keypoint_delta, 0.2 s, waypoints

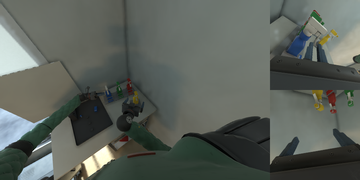R 4 553 372, 28 35 89, -95 0 30, 110. L -329 739 598, 93 14 34, 36 -45 -82, 14. Base. Camera 901, 0 75 66, 100 0 0

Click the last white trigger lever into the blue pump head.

R500500500 L495496505513483473481501545 B500500500
